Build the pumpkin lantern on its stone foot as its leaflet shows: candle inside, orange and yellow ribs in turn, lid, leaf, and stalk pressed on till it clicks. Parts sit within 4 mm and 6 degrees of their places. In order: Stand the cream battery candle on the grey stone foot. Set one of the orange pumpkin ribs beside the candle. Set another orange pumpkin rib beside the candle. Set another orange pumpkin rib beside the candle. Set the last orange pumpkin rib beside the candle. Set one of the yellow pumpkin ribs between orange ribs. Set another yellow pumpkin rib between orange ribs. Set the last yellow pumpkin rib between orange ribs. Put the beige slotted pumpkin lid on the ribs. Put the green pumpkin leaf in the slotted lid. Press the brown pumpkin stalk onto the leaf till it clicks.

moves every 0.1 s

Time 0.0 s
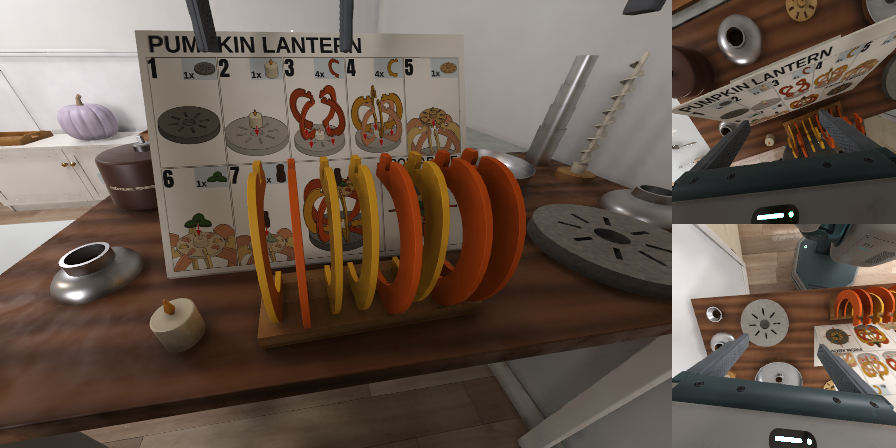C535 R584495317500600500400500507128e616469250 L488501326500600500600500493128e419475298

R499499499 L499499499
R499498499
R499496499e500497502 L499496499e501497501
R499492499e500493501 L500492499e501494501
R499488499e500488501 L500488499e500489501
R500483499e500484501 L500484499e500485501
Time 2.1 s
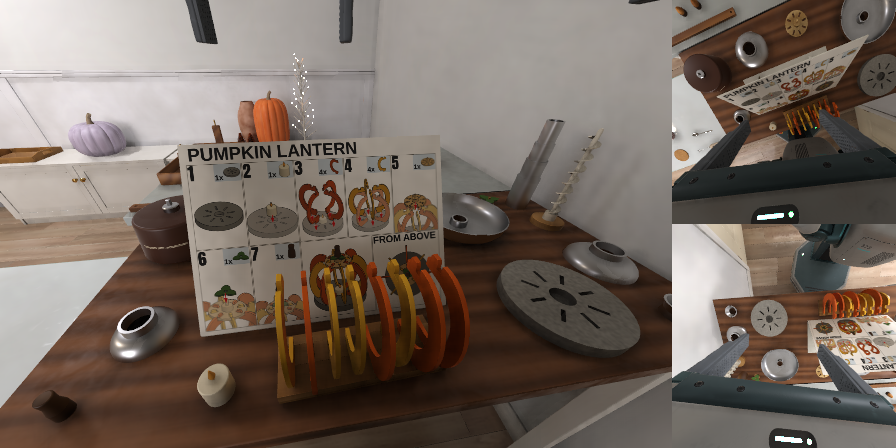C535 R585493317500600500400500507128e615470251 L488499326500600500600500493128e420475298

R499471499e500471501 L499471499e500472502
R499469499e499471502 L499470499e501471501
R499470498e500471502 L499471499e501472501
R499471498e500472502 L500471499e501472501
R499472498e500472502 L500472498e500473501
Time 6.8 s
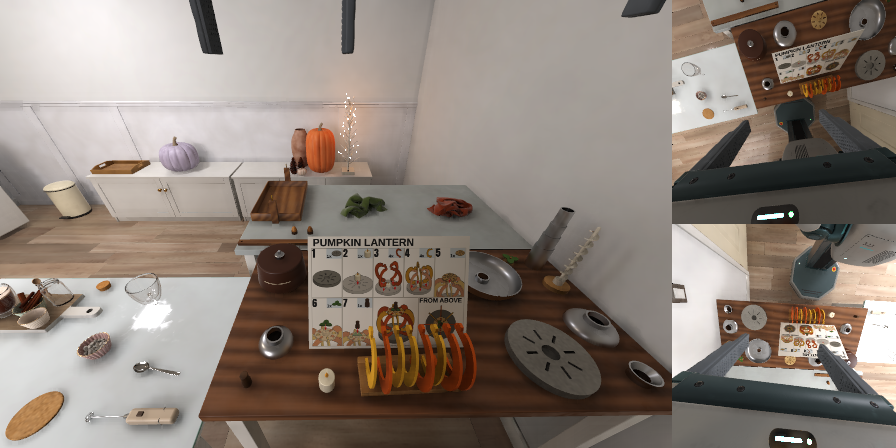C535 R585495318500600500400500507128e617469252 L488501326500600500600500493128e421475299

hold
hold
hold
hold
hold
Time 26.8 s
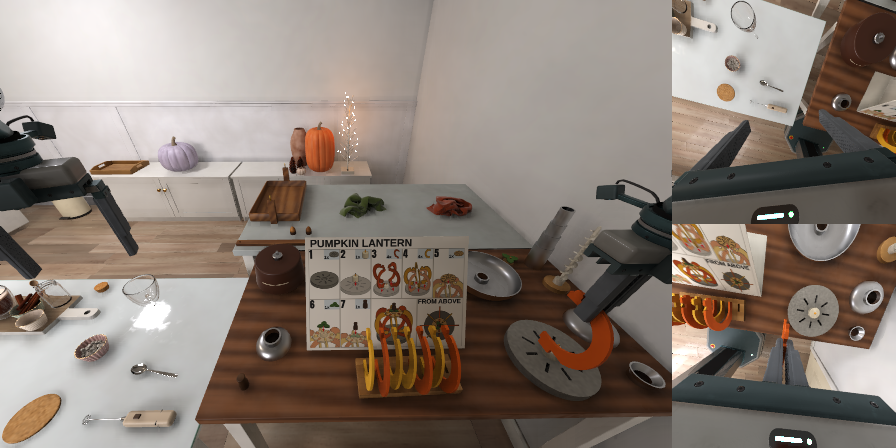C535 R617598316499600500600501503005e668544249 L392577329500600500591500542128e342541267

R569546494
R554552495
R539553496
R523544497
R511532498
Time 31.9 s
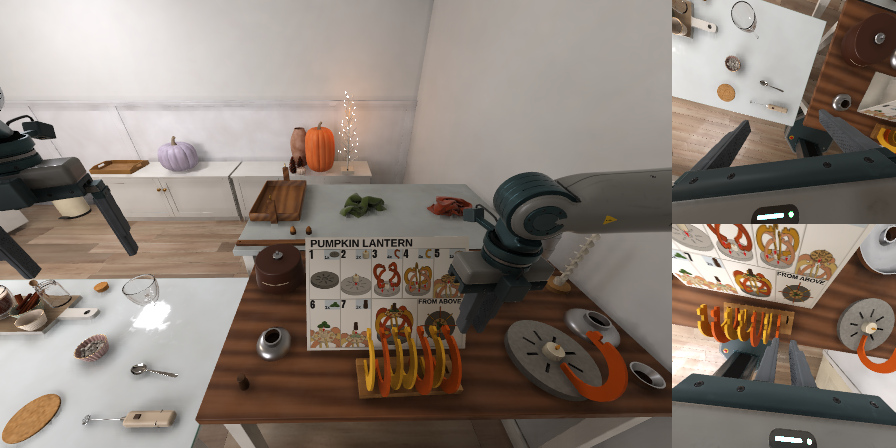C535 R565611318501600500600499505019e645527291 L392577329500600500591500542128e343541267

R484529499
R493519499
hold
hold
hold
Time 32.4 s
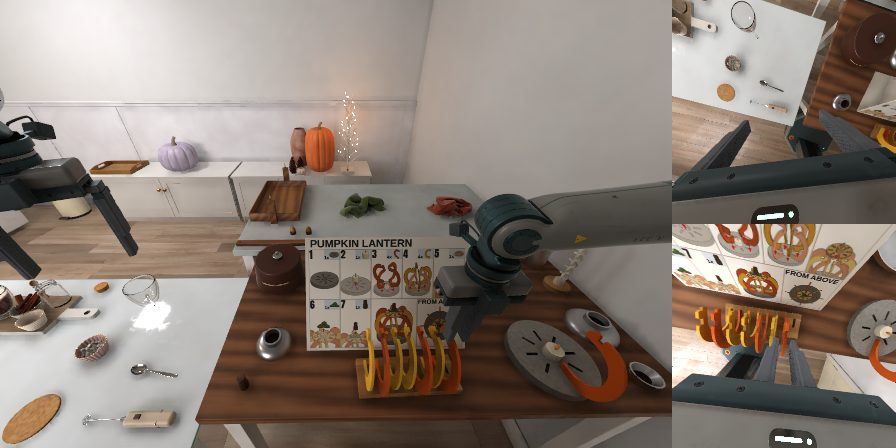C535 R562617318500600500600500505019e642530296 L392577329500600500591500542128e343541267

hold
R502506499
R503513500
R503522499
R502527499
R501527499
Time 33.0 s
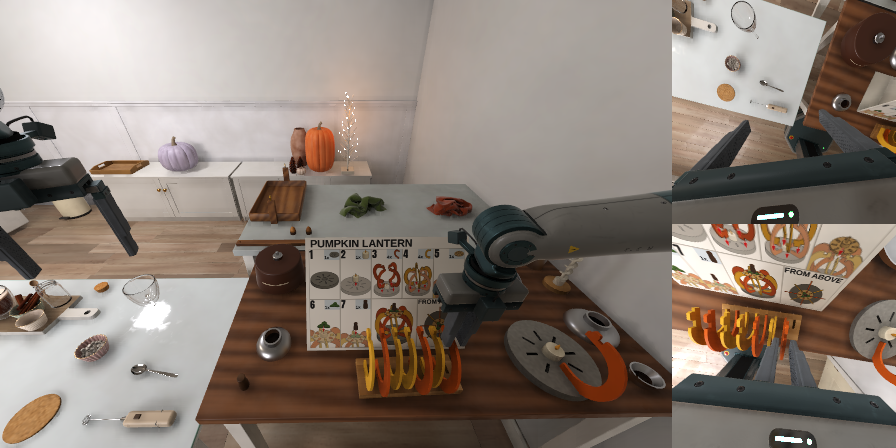C535 R563623319500600500600500505019e642534297 L392577329500600500591500542128e343541267

R501522499
R501514499
Re498502502
hold
hold
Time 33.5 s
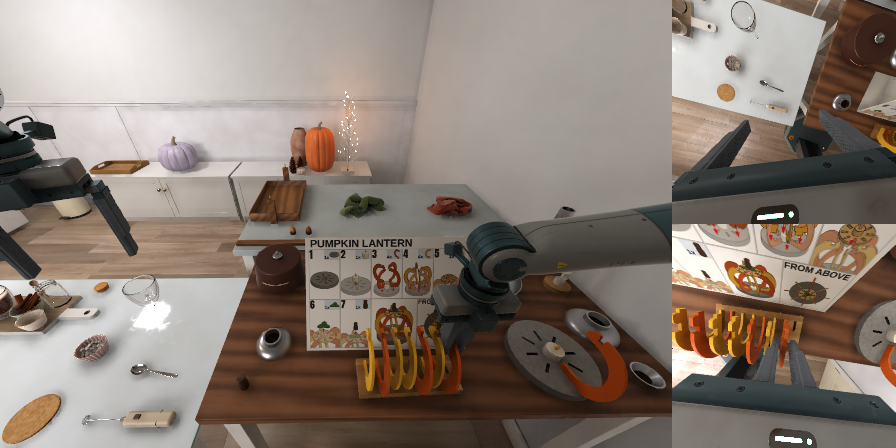C535 R563629318500600500600500505019e642537299 L392577329500600500591500542128e343541267

hold
R500499499500500500481
hold
hold
hold
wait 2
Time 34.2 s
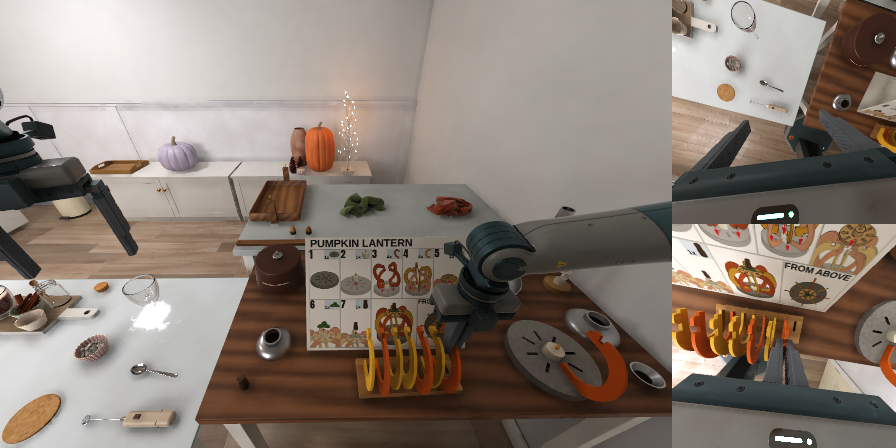C535 R563628319500600500600500505005e642537299 L392577329500600500591500542128e343541267

hold
hold
R502500499
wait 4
R501494499
R501487499
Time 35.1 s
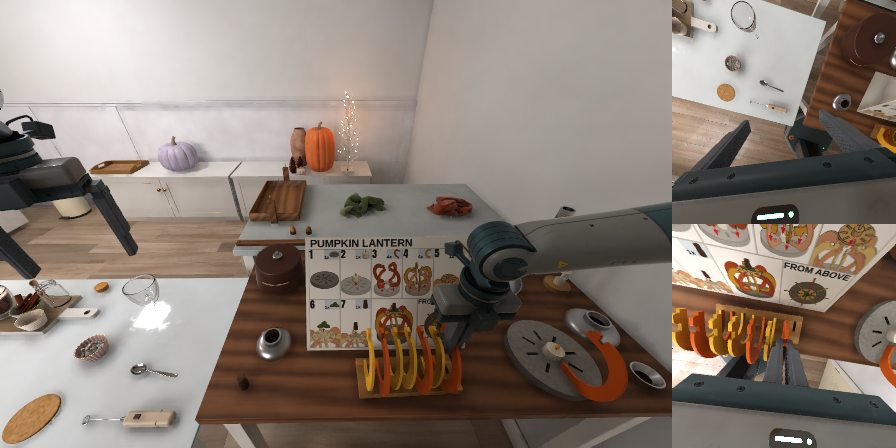C535 R563628319500600500600500505005e642537299 L392577329500600500591500542128e343541267

R503474500
R506463502500499500500
R515450506500495500500
R524442510500489500500e514477471
R536441517500481500500e519482465
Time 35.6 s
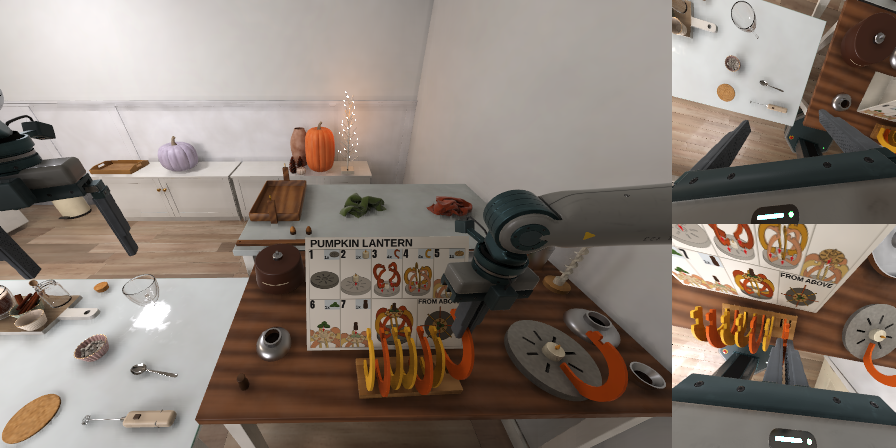C535 R566614320500600500600500510005e645530292 L392577329500600500591500542128e343541267

R546445522500474500500e521490464
R558453528500467500500e521501466
R567460532500462499500e522508468
R575469532500459499500e521513470
R580478528500459499500e520516471
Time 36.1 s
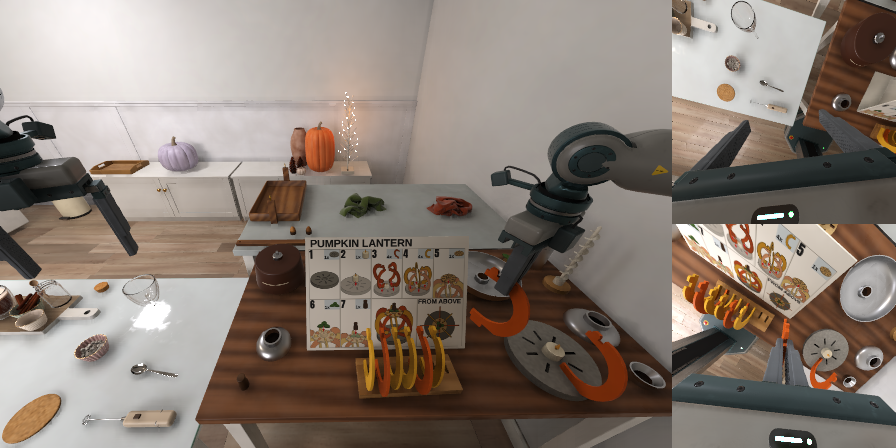C535 R588595332499600500586501551005e654530278 L392577329500600500591500542128e342541267

R585488521500459499500e521521469
R588497513501458499500e520521467
R589507503501458499500
R589516495501458499500
R586526488500458498500
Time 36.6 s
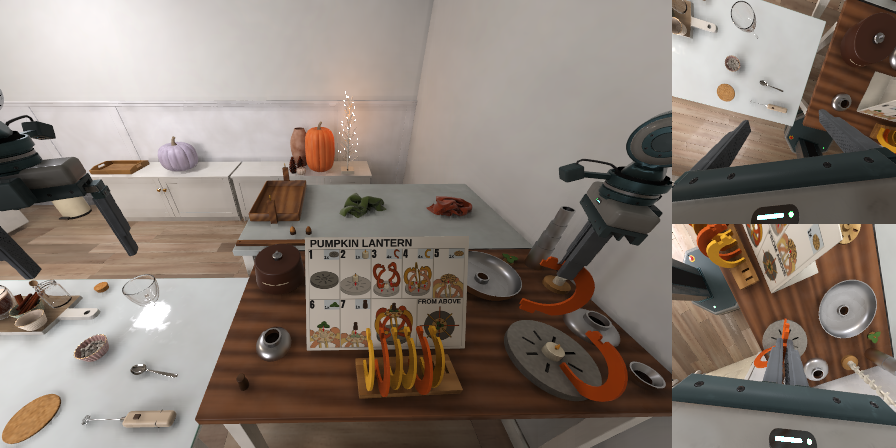C535 R622594338499600500544501590005e663539263 L392577329500600500591500542128e342541267

R582534483500460498500
R573542483500466498500
R563549484500474499500
R547552488500483499500
R533552491
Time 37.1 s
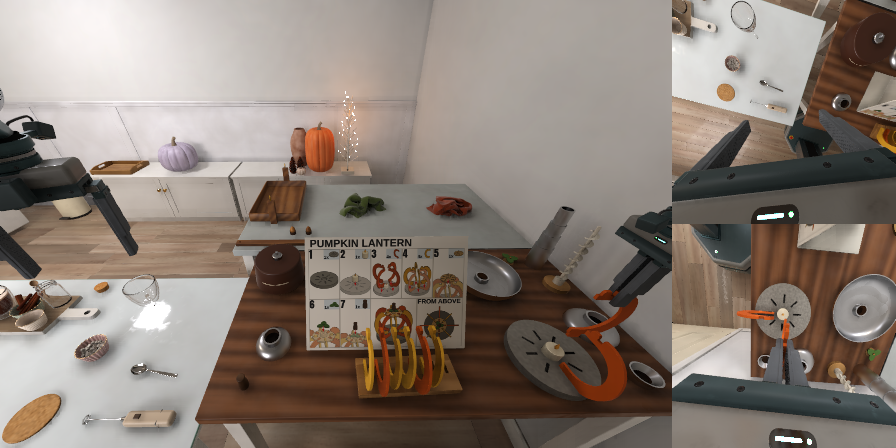C535 R650610332499600499502501600005e668551250 L392577329500600500591500542128e342541267

R518542495
R509531497
R503517498e500501499
hold
hold
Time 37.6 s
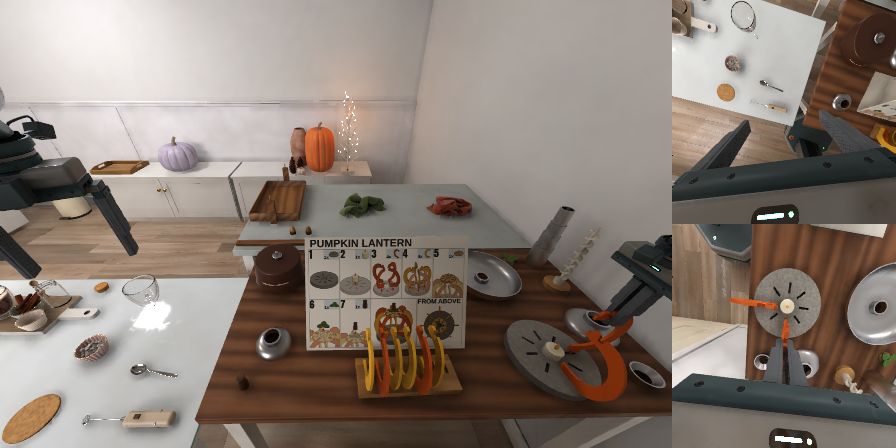C535 R655622331500600500499500600005e669554247 L392577329500600500591500542128e342541267

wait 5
R499498499
hold
hold
R498500500
R497501500
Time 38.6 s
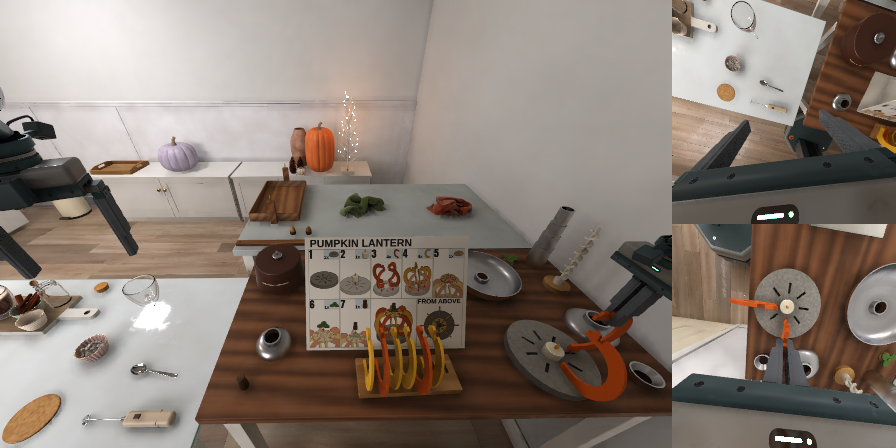C535 R655622331500600500499500600005e669554247 L392577329500600500591500542128e342541267

R497503500
R498503499
R499503499
R499503499
R500503499
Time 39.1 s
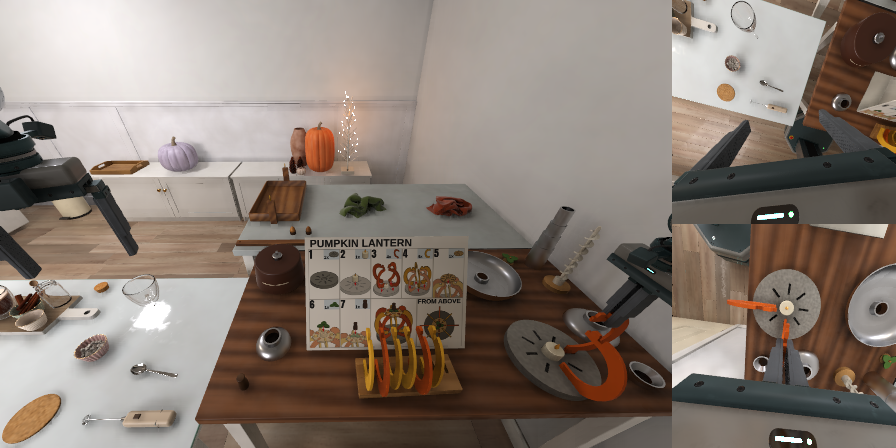C535 R654624331500600500499500600005e669554248 L392577329500600500591500542128e342541267

R500503499
R500504499
R500505498
R500508498
R500510498
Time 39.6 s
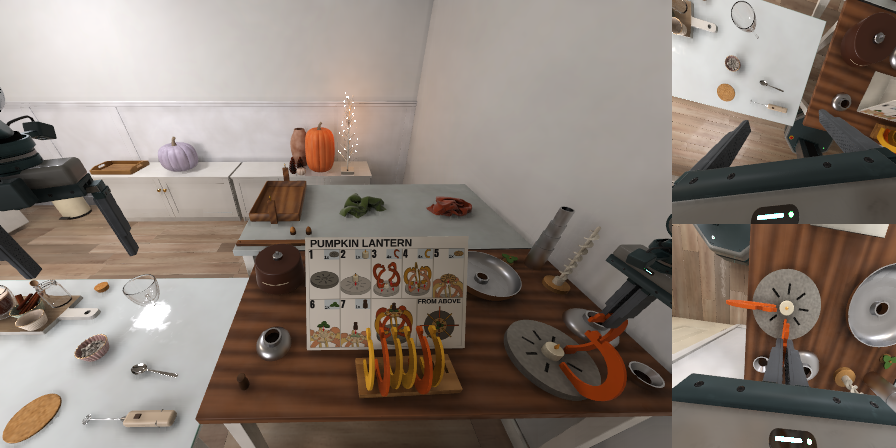C535 R654624332500600500499500600005e669554248 L392577329500600500591500542128e343541267

R500500500
R500500499
hold
R500500499
hold
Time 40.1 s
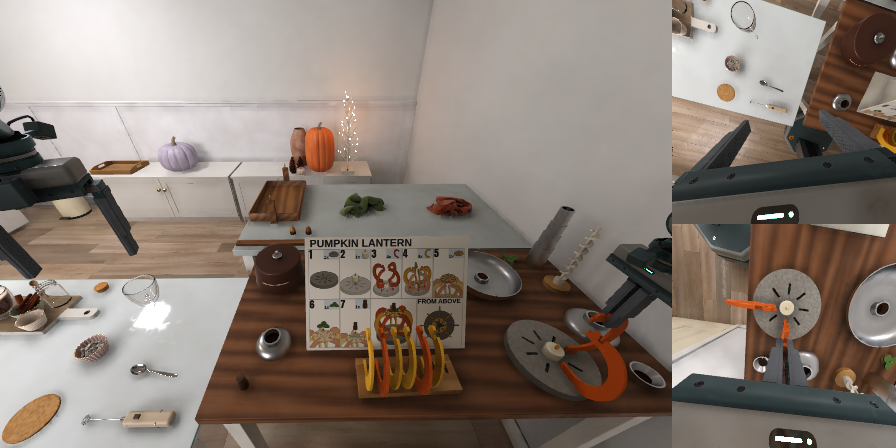C535 R654624331500600499499501600005e669554248 L392577329500600500591500542128e342541267

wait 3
R500502499
R500503499
R500505498
R500507498
R500509499
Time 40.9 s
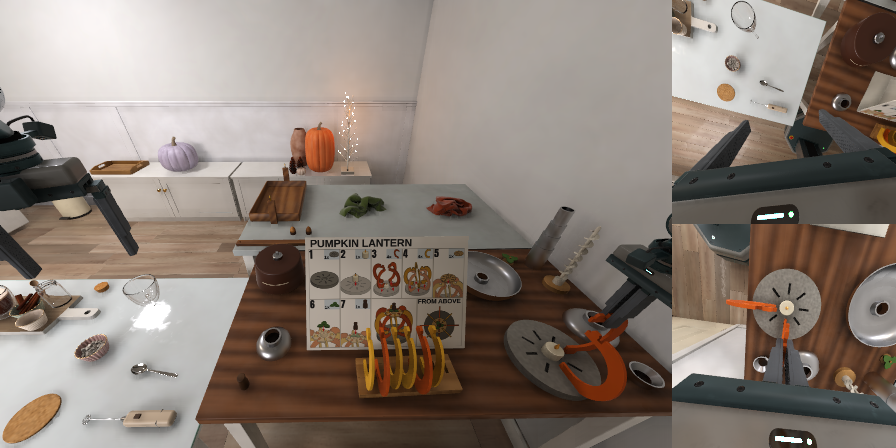C535 R654624332500600500499500600005e669554248 L392577329500600500591500542128e343541267

R500511499
R500500499
hold
hold
hold
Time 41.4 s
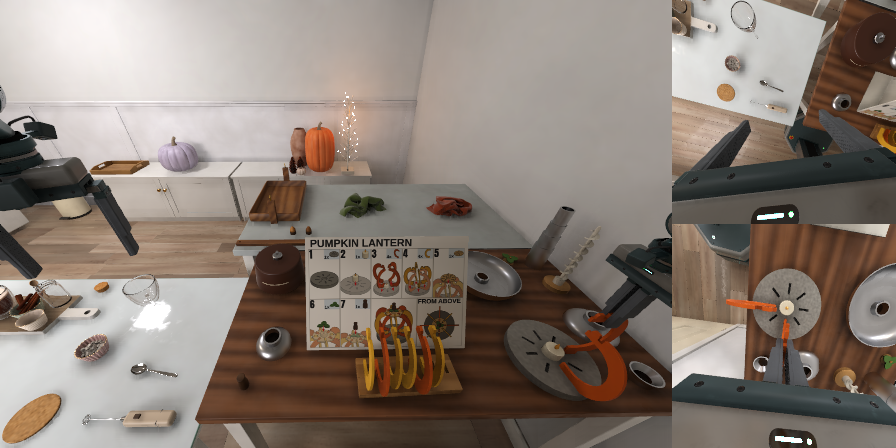C535 R654624331500600499499501600005e669554248 L392577329500600500591500542128e342541267

hold
hold
R499495499
R500492499
R500491499
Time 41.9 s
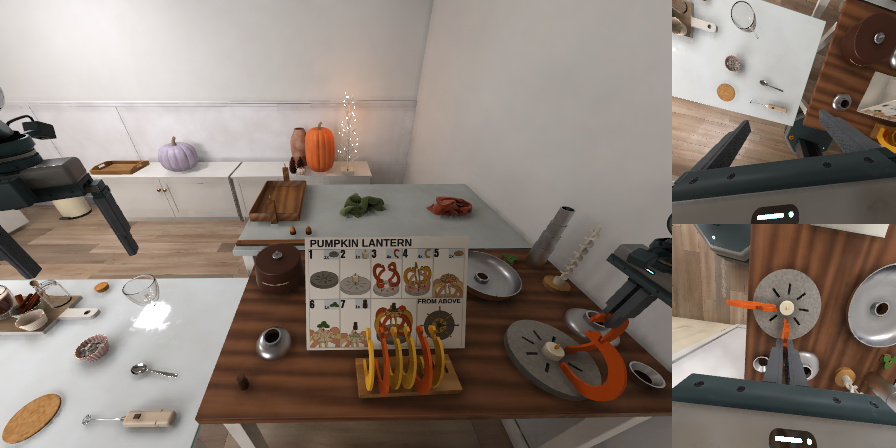C535 R654624331500600500499500600005e669554247 L392577329500600500591500542128e342541267

hold
hold
hold
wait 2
R500501499
R500503498
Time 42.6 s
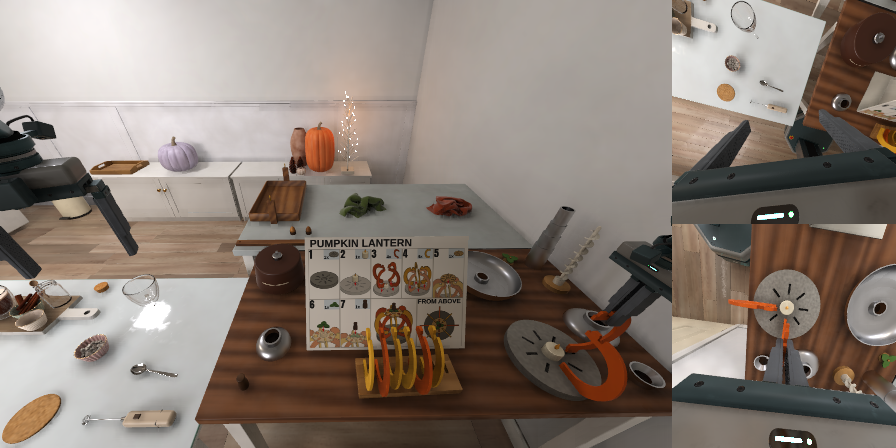C535 R654622331500600500499500600005e669554247 L392577329500600500591500542128e342541267

R500504498
R500504499
R499503499
R499503499
R499503499
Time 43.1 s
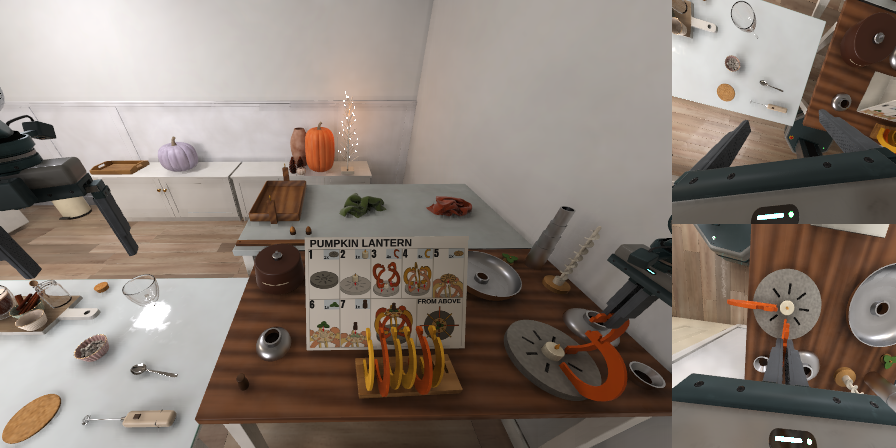C535 R654624331500600500499500600005e669554247 L392577329500600500591500542128e342541267

R500503499
R500504499
R500507499
R500508499
R500510499
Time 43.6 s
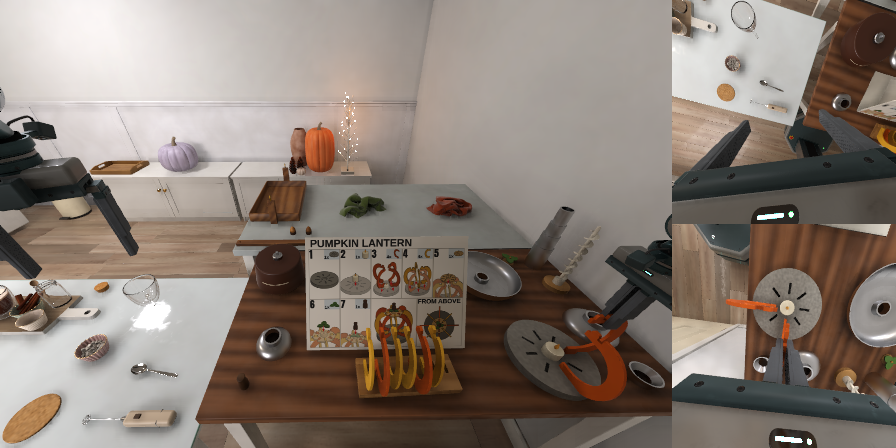C535 R654626331500600500499500600005e669555248 L392577329500600500591500542128e342541267

R500507499
R500505499
R499503498
hold
hold
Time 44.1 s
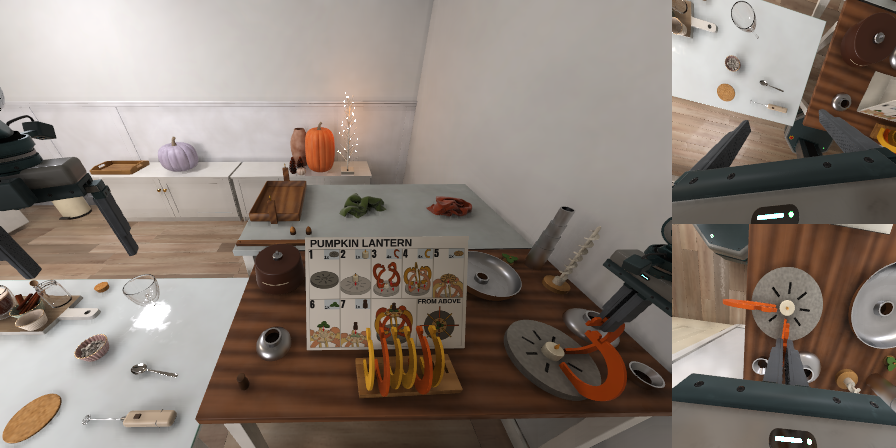C535 R654628331500600500499500600005e669555248 L392577329500600500591500542128e343541267

hold
R500500500500500500500
hold
hold
R500500499
R500499499
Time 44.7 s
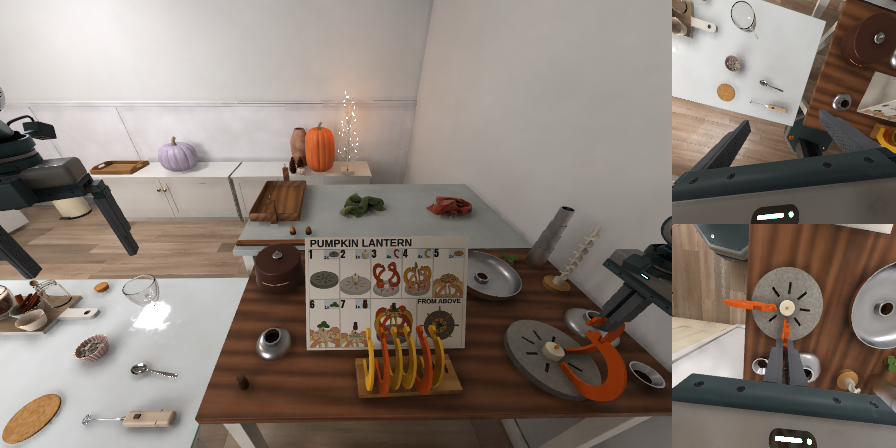C535 R654628331500600500499500600005e669555248 L392577329500600500591500542128e342541267

hold
hold
hold
R500499499500500500523
hold
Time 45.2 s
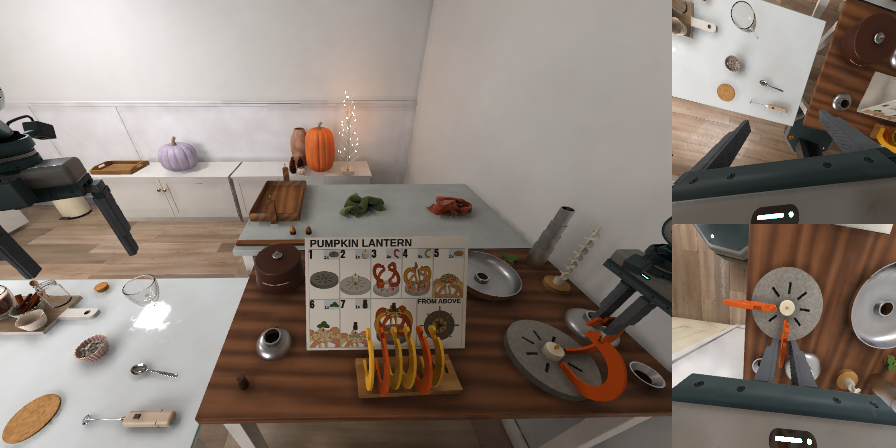C535 R654628331500600500499500600029e669555247 L392577329500600500591500542128e342541267

hold
hold
R499498499
R499493499
R497484499
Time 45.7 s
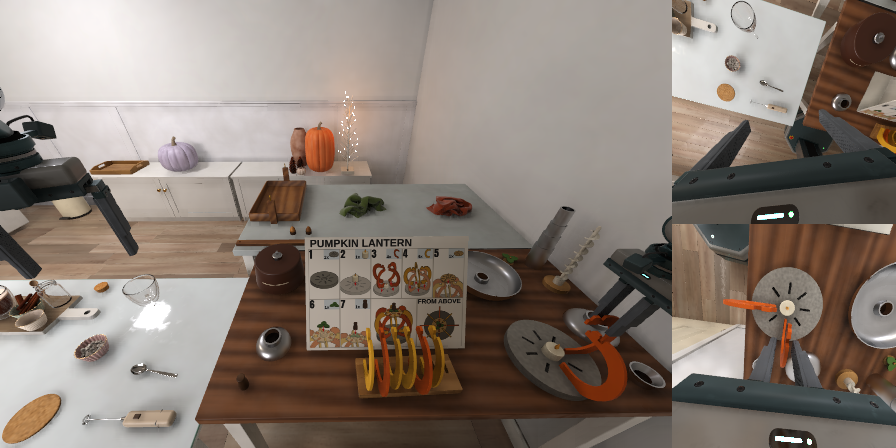C535 R654627331500600500499500600028e669555247 L392577329500600500591500542128e342541267

R490469498
R481457496500502500500
R468452495500506500500
R455456494500513500491
R440465492500523500500
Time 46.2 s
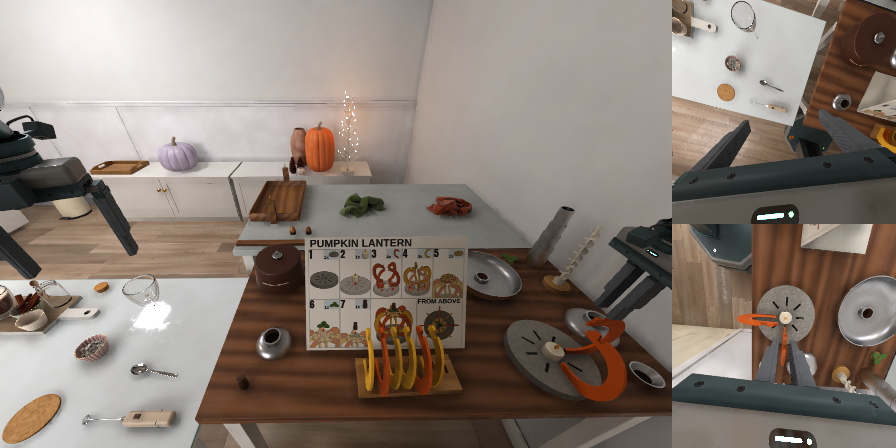C535 R644611330500600500507500600019e669552248 L392577329500600500591500542128e342541267

R428474491500532500500e494483521
R419484489500539500500
R415491489500542501500
R412497488500544501500
R411499488500545502500e481477547
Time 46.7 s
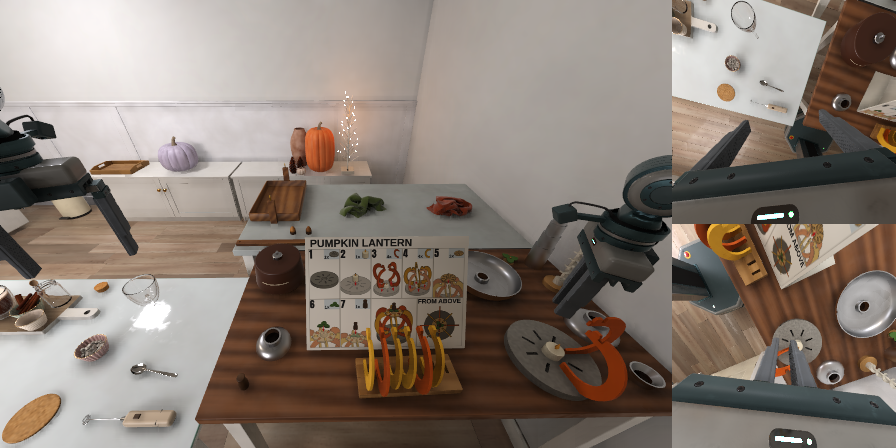C535 R612606326501600501557499582019e666546259 L392577329500600500591500542128e342541267

R411500488500545501500
R411500488500545502500
R411501488500545502500e465472561
R411501488500545502500e457471565
R412505488499541502500e449470567
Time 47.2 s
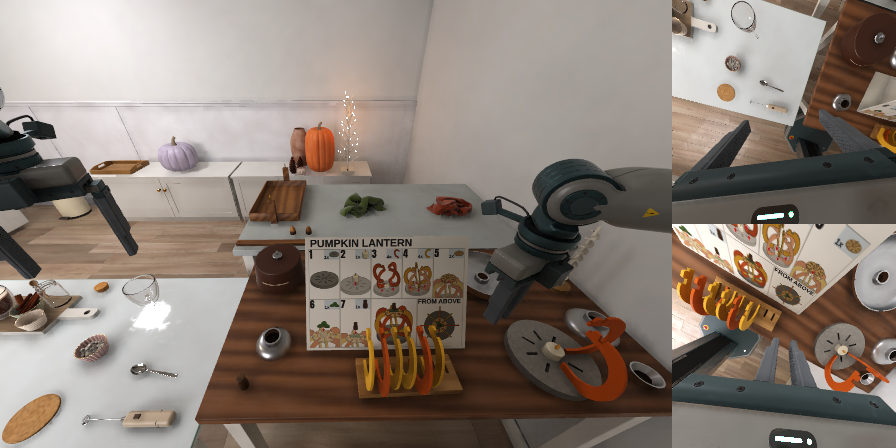C535 R577606322501600501594499534019e654535281 L392577329500600500591500542128e342541267

R412509488499536501500
R421517489499526501500
R434524490500516501500
R454527493
R474525495
